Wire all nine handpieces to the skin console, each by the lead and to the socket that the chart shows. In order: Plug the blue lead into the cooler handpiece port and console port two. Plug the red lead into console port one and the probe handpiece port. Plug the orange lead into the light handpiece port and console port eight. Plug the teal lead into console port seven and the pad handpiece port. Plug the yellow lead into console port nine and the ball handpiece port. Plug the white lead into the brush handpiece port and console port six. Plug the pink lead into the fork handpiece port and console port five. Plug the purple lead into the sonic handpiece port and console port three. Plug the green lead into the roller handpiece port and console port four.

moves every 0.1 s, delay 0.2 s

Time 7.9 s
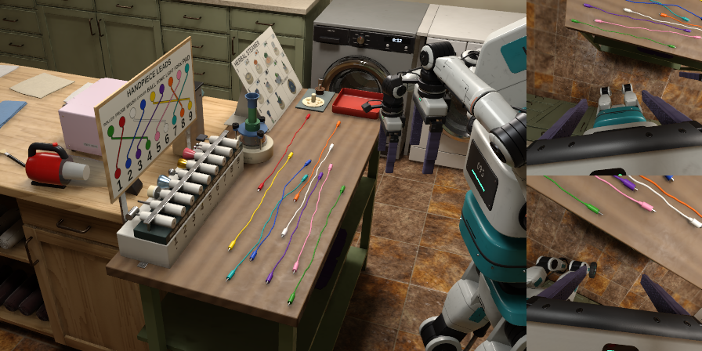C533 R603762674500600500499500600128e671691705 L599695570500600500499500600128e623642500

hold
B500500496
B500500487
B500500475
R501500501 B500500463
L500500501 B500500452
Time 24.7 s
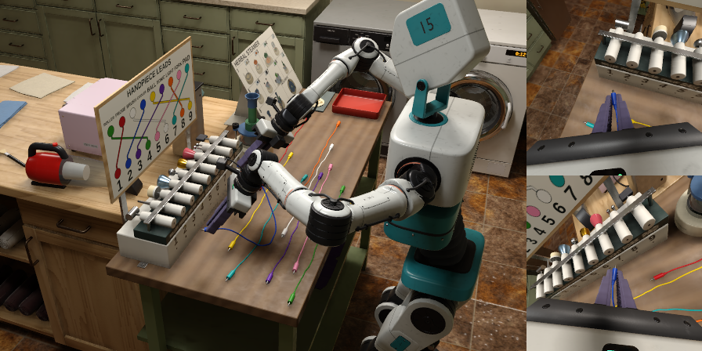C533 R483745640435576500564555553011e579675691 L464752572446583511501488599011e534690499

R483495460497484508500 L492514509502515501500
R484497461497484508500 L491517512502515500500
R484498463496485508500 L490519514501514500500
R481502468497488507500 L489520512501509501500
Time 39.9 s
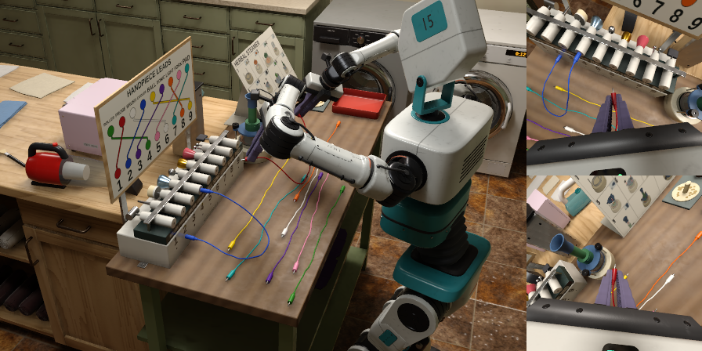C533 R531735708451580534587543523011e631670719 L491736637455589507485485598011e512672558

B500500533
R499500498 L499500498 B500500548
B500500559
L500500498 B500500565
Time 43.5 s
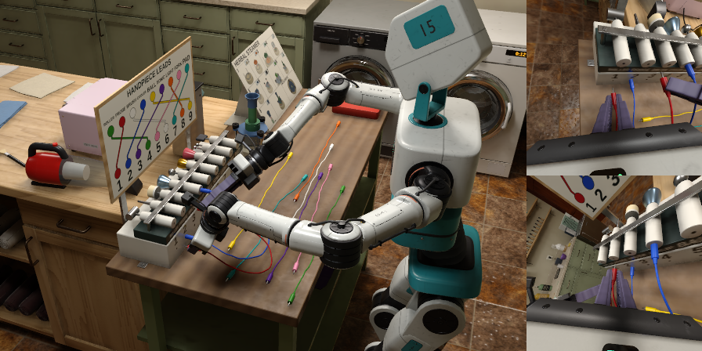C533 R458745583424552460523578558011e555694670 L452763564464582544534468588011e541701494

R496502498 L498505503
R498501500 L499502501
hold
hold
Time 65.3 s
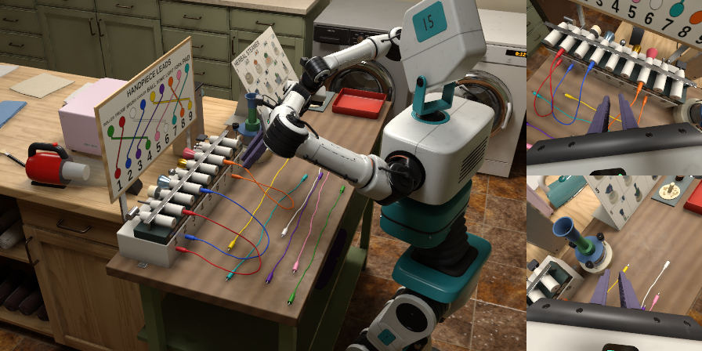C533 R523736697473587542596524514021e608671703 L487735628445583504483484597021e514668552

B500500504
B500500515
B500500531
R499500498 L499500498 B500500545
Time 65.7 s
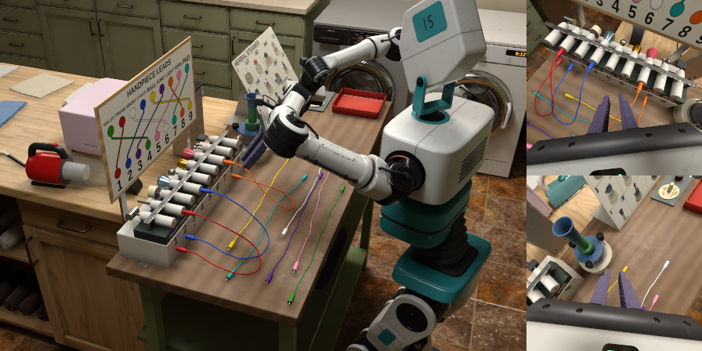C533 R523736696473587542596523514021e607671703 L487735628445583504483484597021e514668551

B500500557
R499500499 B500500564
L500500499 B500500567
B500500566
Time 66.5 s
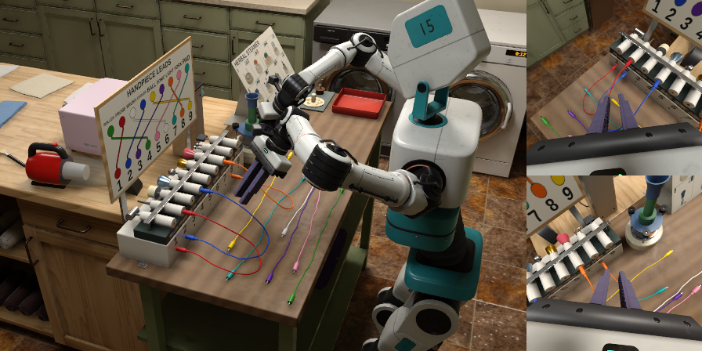C533 R497736656461587531586523545021e574671690 L485735579446583486452484586021e536668516

L500500502 B500500510
R501500502 L500500502
hold
hold
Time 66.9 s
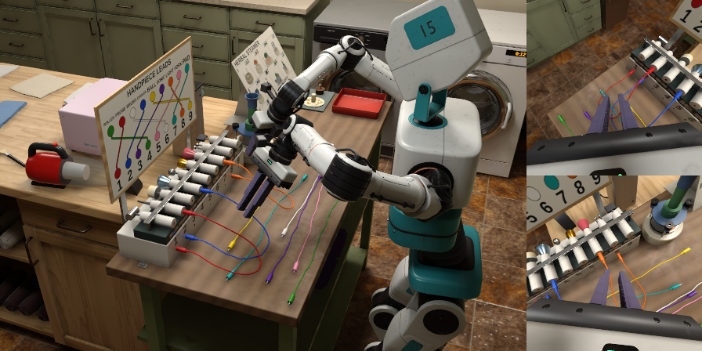C533 R492736644459587528582523552021e567671685 L487735567448583481445484582021e543668508

hold
R507503512501504499500 L496501493500499500500
R514506526501509498500 L491501486499497499500
R521506533502513497500 L488502477498494499500
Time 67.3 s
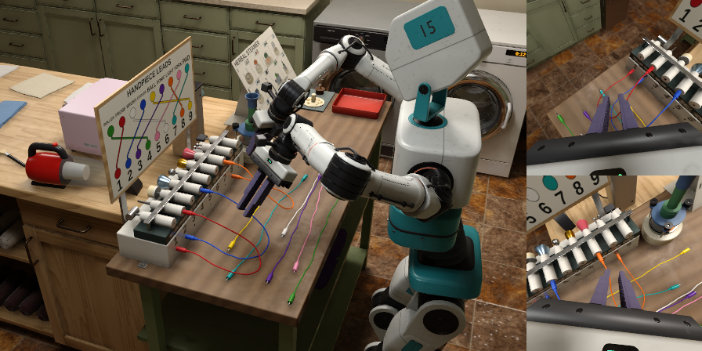C533 R493736645458587527582523552021e567671686 L487735568448583481445484582021e543668509

R526507536503516496500 L487503471498491498500
R528508536503518496500 L486505471497488498500
R529509534503519496500 L485507477496488498500
R529510532503519495500 L488508491496488498500
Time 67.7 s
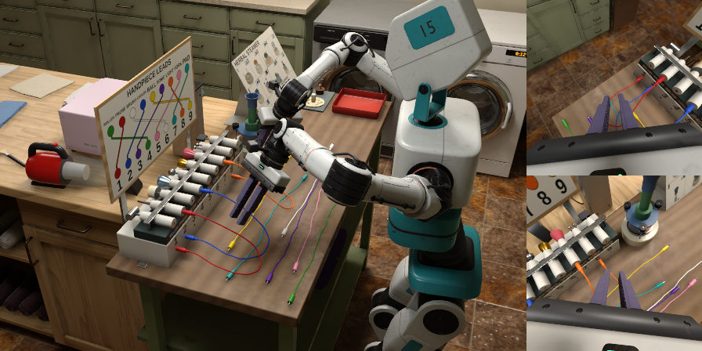C533 R502738659468587537591518536021e570671692 L482736558451584475438487577021e543670506

R528511528503518495500 L494510503497488498500
R527515519503518495500 L502511510497488498500
R525518510503518496500e495504495 L507511514497488499500
R522517500503518496500 L510511515497488499500e489498532
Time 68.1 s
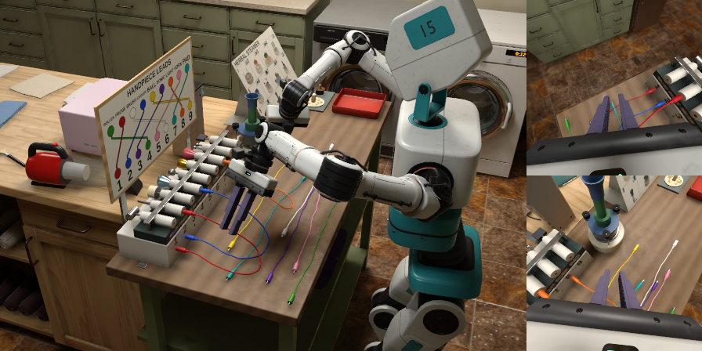C533 R515743673486587547599511509021e573671697 L477740553460584462424493564021e539671513

R520514491503518495500 L511513515497489498500
R520512486503518495500 L509516512497491498500
R519511483503518496500e488504478 L506518509498493498500
R517513482503516496500e490501476 L502515505
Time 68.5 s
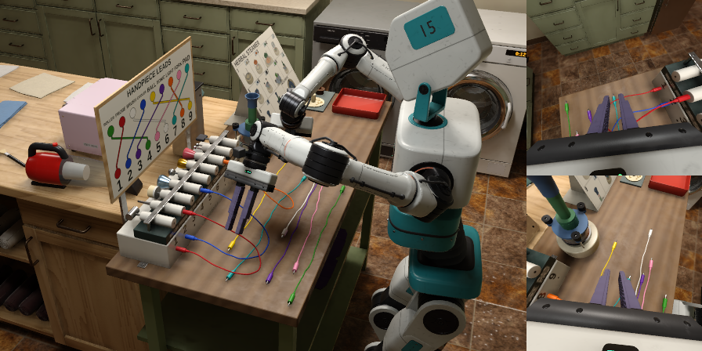C533 R525750673506585552598505482021e569674693 L481745560470582452413498549021e534671527

R513514483502513497500e490504479 L499511501500499500500
R507514489501508498500 L499507499
R503512496 L499504499
R501508500 L500502499
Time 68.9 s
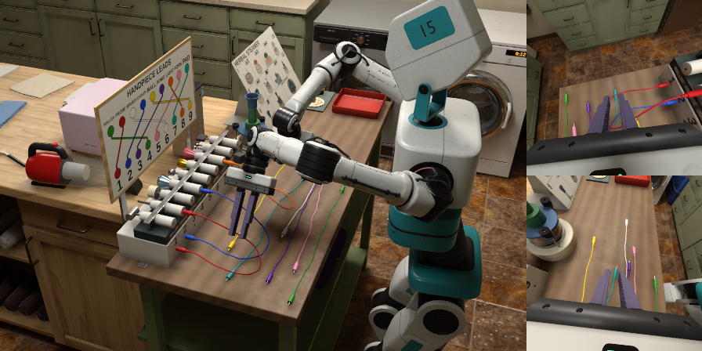C533 R532756666523582552591500458021e564676683 L483752562475582448410500543021e531674533

R500504501 L500501499
hold
hold
hold
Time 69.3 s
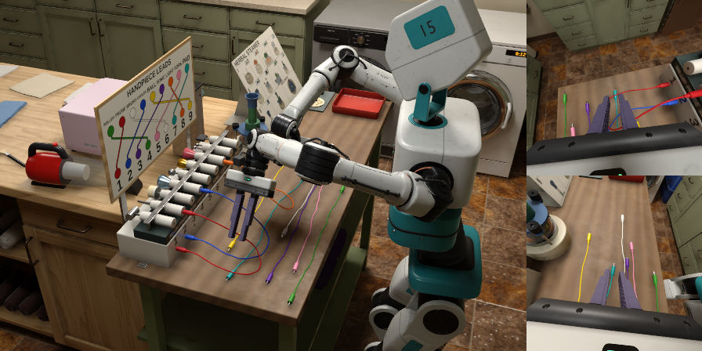C533 R533760665525582552590500456021e562678682 L483753562475582448410500543021e531675532

hold
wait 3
R503503506500501501500 L494506490
R505507511 L489512479500501500500
R504513512499501500500 L487518475500502500500
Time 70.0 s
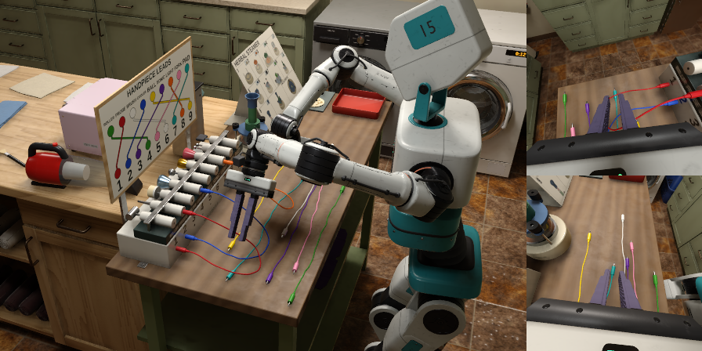C533 R533760665525582552590500456021e562678682 L482753561475582448410500543021e531675532

R504519510500502500500 L487523476500502500500
R504522508500502500500 L489529480500502500500e497520484
R503522505 L493533486e495524488
R501518503500501500500 L500532497500501501500
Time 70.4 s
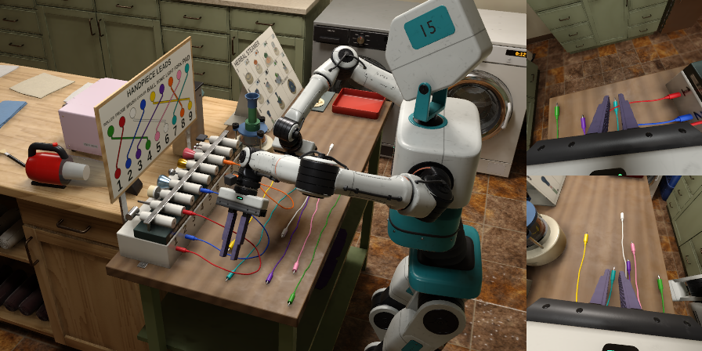C533 R535767670526582551589500454021e563680687 L476762551474582449411500545021e530679526

R500516502 L505527507
R500513501 L507517513
R500509500 L507507513
R500504500 L505502508
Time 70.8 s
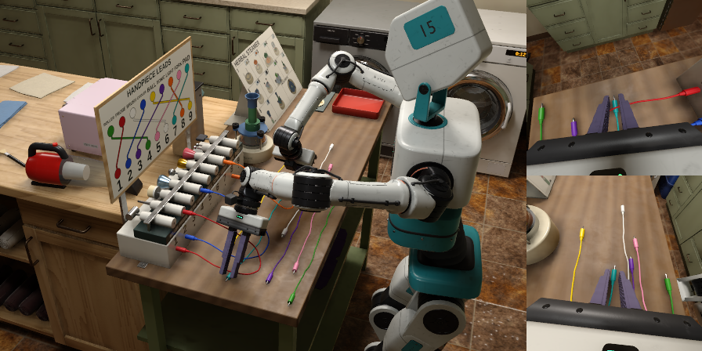C533 R536775671527582550588500453021e562684688 L477775550473582449411500547021e528688524

hold
L501502500
R500500500500500500479 L501501500500500499490
L501501500500500499490
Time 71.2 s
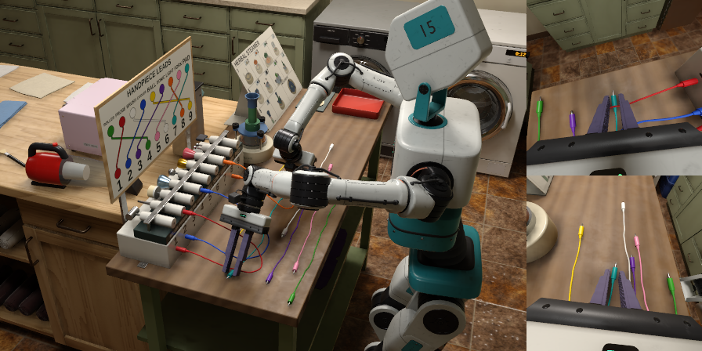C533 R536776671527582550588500453021e561686688 L478776553473582449412499547021e527689527

L501501499500500500490
hold
L500500499500500500491
L500500500500500499494
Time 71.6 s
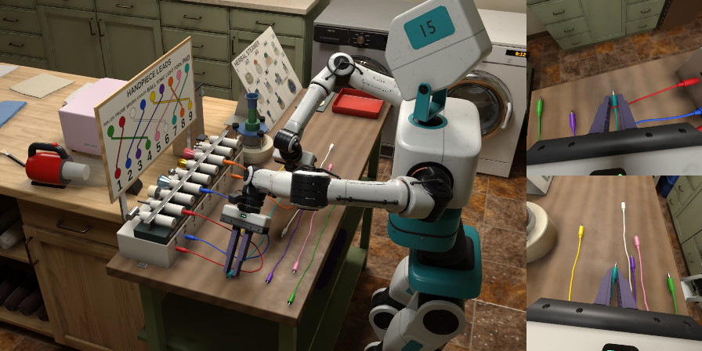C533 R536776671527582550588500453011e561686688 L478776553473582449412499547012e527689527

L500500500500500499494
L500500500500500500494
hold
hold
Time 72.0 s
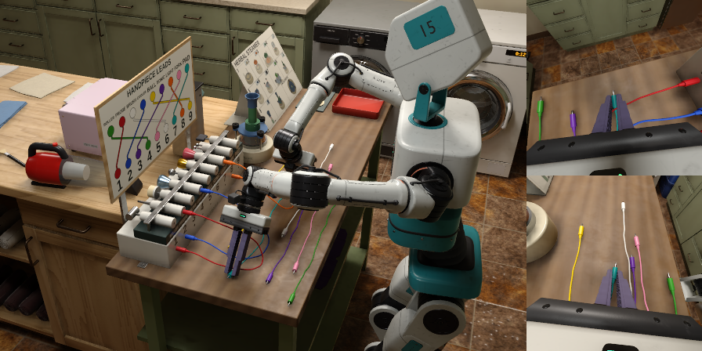C533 R536776671527582550588500453011e561686688 L479776553473582449412500547011e527689527

L500500500500500500510
L500500500500500500507
hold
hold
L500500502
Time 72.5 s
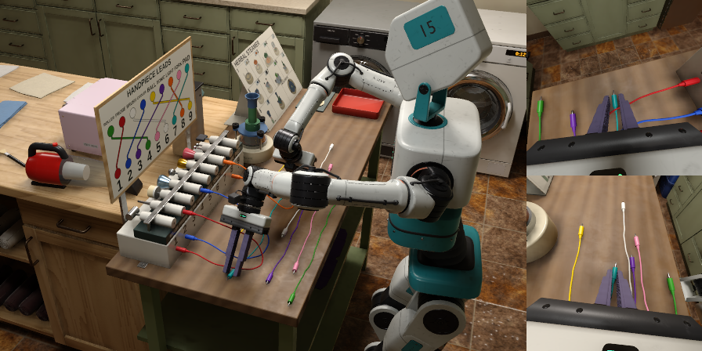C533 R536776671527582550588500453011e561686688 L479776553473582449412500547021e527689527

L502501504
L502501505500500500482
hold
hold
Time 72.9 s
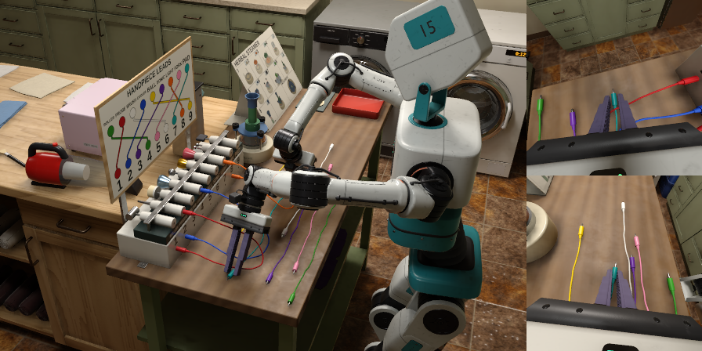C533 R536776671527582550588500453011e561686688 L479777554473582449412500547012e527689527

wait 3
R501487499 L504487506
R502473498500498500500 L508474512
R501465499499493501500 L516464516501502500500
R500463500499488501500 L521461517502505501500
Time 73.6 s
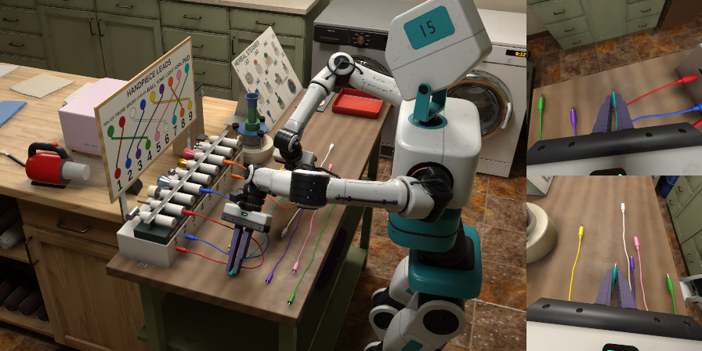C533 R536774671527582551588500453011e562685688 L480774556473582449412500547011e527688528

R500467500500484501500e514475504 L518468519503510502500
R501473500500482501500e514478504 L512478520505515502500
R501477499500482501500 L510484520506517502500
R502479497500483501500 L512486520506517502500
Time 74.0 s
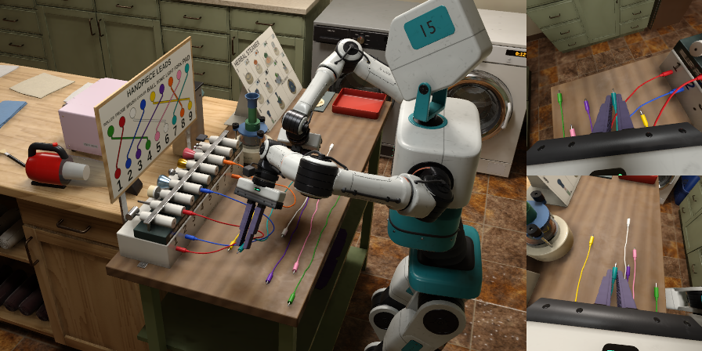C533 R536759671516583553595502469011e567674690 L487759564467583455416496555011e530679526

R504481496499483501500 L515487520505517502500
R505483495499483501500 L517487521506518502500e510491486
R506484494499482502500 L519488521506518502500
R507484493499482502500 L522489520506517502500
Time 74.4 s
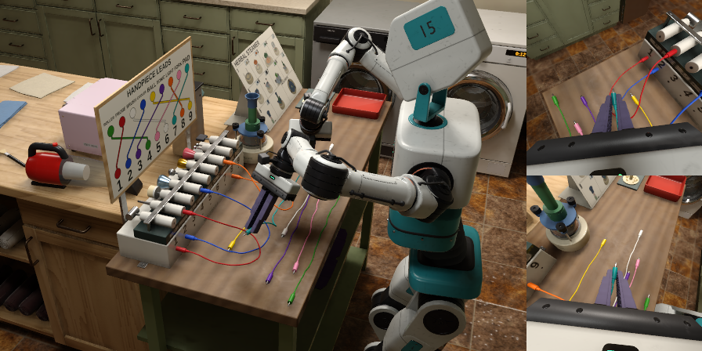C533 R537749670499584555600504496011e574667694 L493752572454585473434488574011e534675519

R508484493500483501500 L524489521506517502500
R508484494500483501500 L524490523506517502500
R508484496499483501500 L523493527506518502500
R505485500499483501500 L518496531506518502500
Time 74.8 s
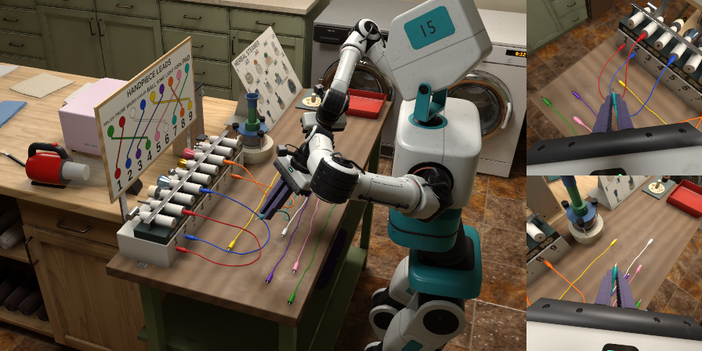C533 R540742667481584551597507524011e580662698 L503747582446584494457478588011e538673512

R491489507499483501500e520501522 L499502538505517502500e495504505
R476493513499483501500 L481506544506517502500e490509510
R465498512499482502500 L474508545506518502500e489513509
R459501508499482502500 L475508544506518502500
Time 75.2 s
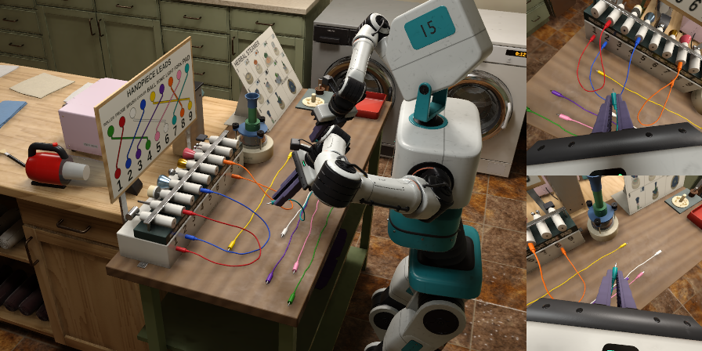C533 R541735667466584543586509549011e589661706 L509745596445582516483470594011e538674512

R458503505500482502500 L478508543507518503500
R458504502500482502500 L479508543507518503500
R459505499499482503500 L480510543506517503500
R460507498499482503500 L480513542506516503500
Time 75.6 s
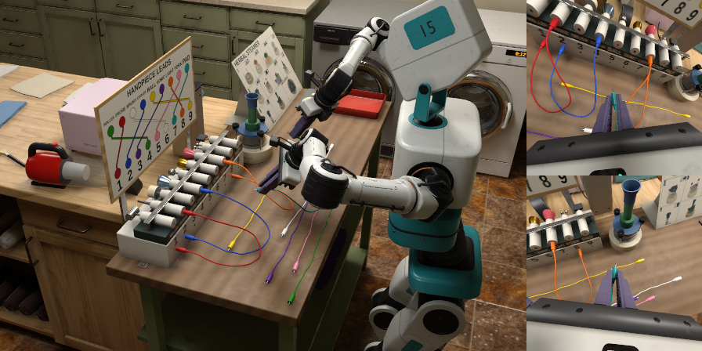C533 R524735671455584531570512571011e592668715 L499749616450578538509461592011e533680517

R460509497499482502500e495513504 L476520538505511502500
R460510496499483502500 L471528533
R463513500499488502500 L472532528501501501500
R468517504499493501500 L477530523e492516529
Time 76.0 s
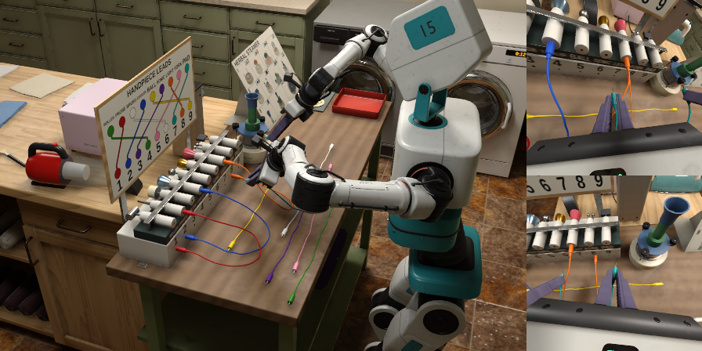C533 R506738671446583516547514587011e590674718 L490755634458573554531455584011e527688525

R478514504 L484521515e495511522
R488509502500499501500 L491512508
R495505500 L496506504
L497503502
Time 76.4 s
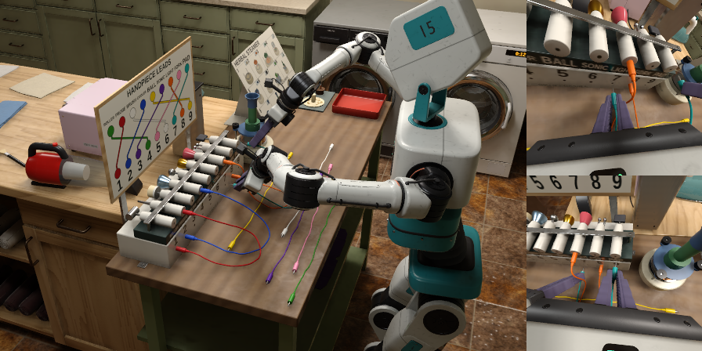C533 R492744672443582508536515592011e585680717 L480767645458572556532455583011e524696537

hold
R500500499
hold
R500500500
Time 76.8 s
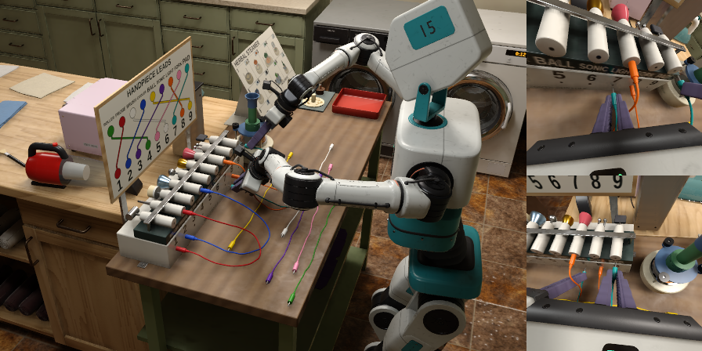C533 R491746673442581508535516592011e585681717 L479768646458572556532454583011e523697539

hold
R497500500500499500500 L497500501
R493500501 L495501503
R492500501500499501500 L494501503
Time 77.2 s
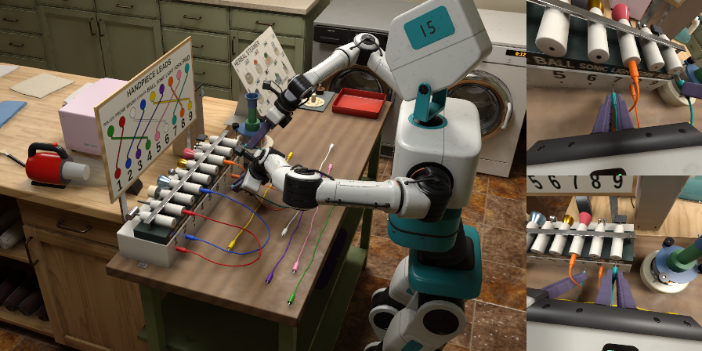C533 R490746672443581508535516592011e585681717 L479768646458572556532455583011e523697539

R493500502 L493500503
R492500503 L492499503
R490500504 L488499504
R489498504 L487499504
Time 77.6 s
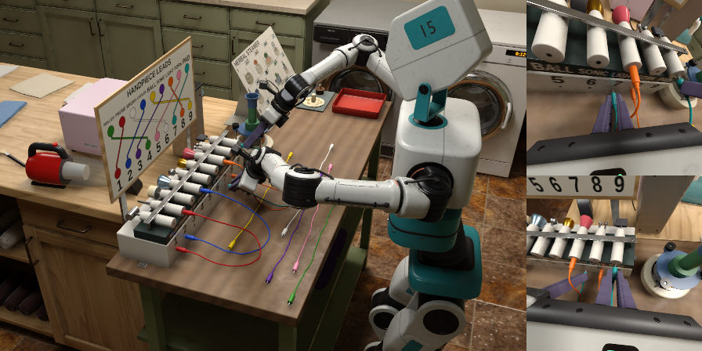C533 R487746673442581507534516593011e584682716 L476768647458572555532455583011e523697541

R487498505 L487498503
R487498505 L485498504
R486498505 L483498504
R487498505
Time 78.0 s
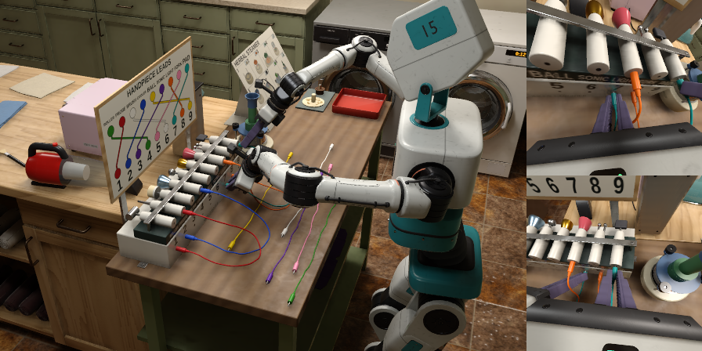C533 R485745674444582507534515593011e582682715 L474768648460573555532455583011e523698543

R490498503 L487498503
R494499502 L492500502
R499501500 L497501501
R500501499 L498501501
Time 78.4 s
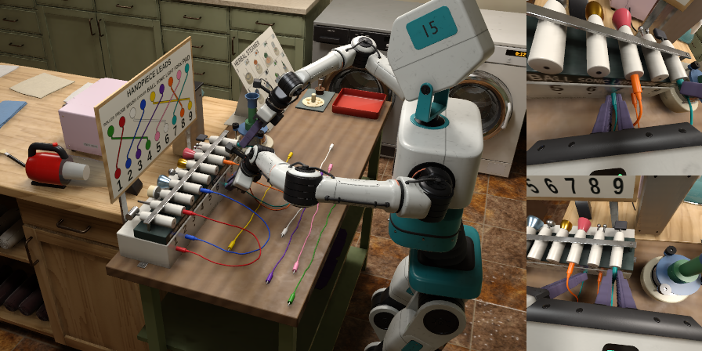C533 R484745674444582507534515593011e581683715 L474768648460574555532455583011e523698543

hold
hold
L498500500500500500500
L499500499500500499500
L496499500
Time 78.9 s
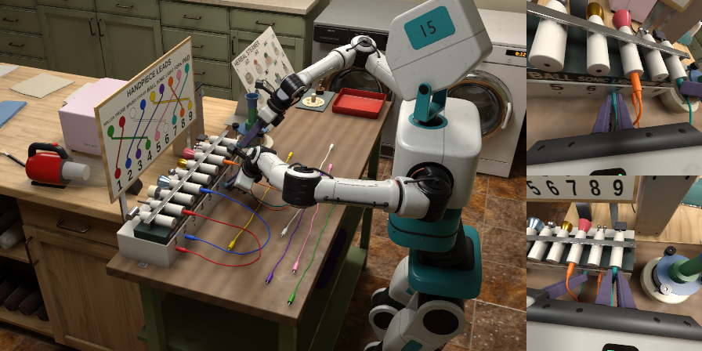C533 R484746674442581508534516593011e582682716 L474768648459572555532455583011e523698543

L492498501
L489498502
L487498503
L486498503
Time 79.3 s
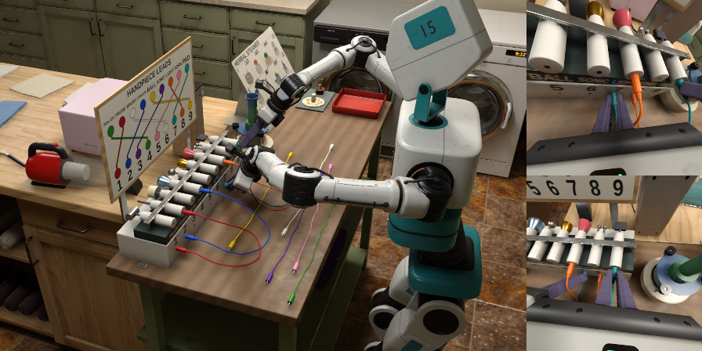C533 R484746674442581508534516593011e582682715 L474768648461574555532454583011e523698543

L487499503
R500500499 L492500501
L497501500
L498501500
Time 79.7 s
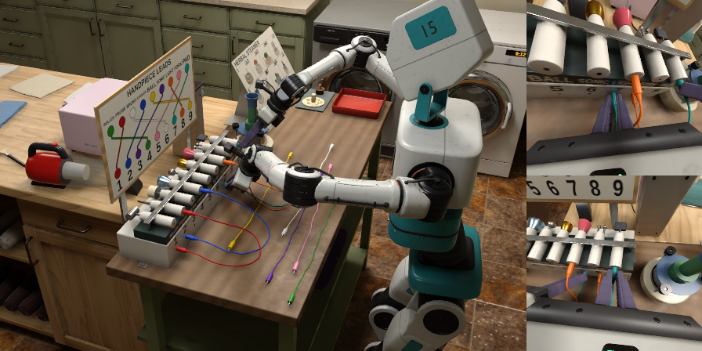C533 R484746674441581508534516593011e582683715 L474768648462574555531455583011e523698543

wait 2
L499500500
L500500499500500500510
L500500499500500500506
hold
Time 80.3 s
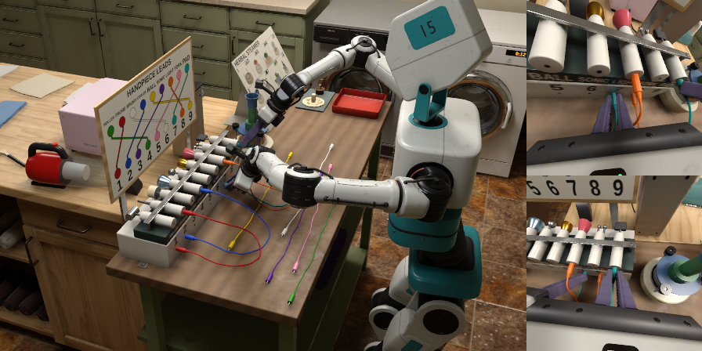C533 R484746674442581508534516593011e582682716 L474768648460573555532454583011e523698542

hold
hold
hold
hold
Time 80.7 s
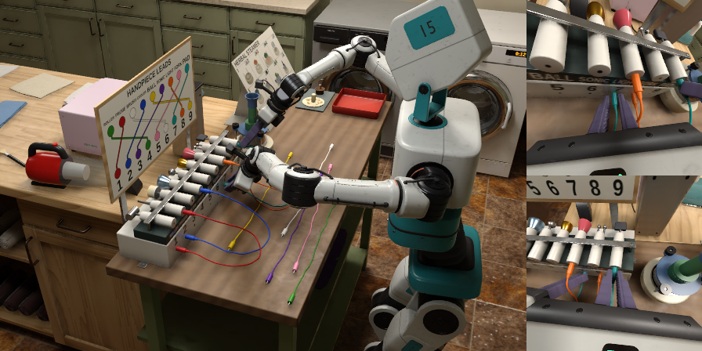C533 R484746674442581508534516593011e582682716 L474768648460573555532454583017e523698542

L502501500
L503501500500500500483
hold
hold
hold
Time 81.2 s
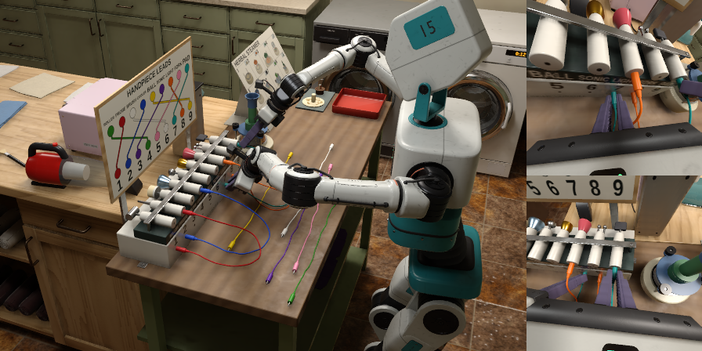C533 R484746674442581508534516593011e582682716 L474769648460573555532454583011e523698542

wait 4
L500500499499501497500
L500499499498501495500e501494504
L501499498
L502499498499499499500
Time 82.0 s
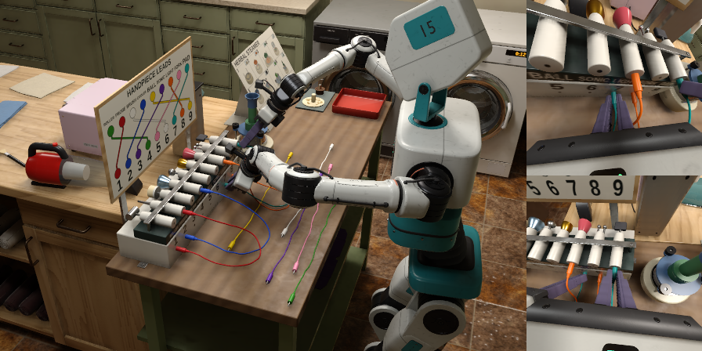C533 R484746674442581508534516593011e582682716 L474768648463575555531454583011e523698542

L498498499
L494498500
L490498501
L488498502
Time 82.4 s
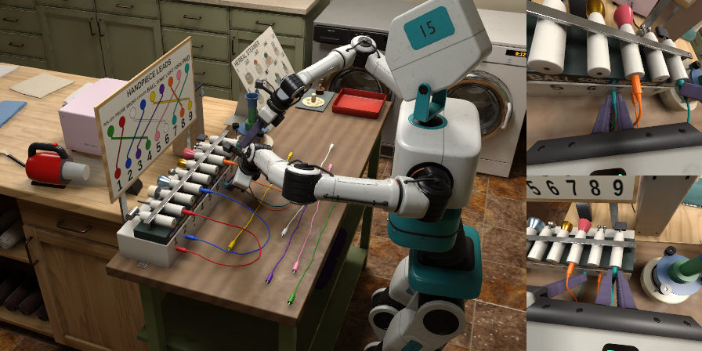C533 R484746674442581508534516593011e582682716 L474768648464576554530455584011e523697544

L487498502501499502500
L488498502
L494499500
L499500499
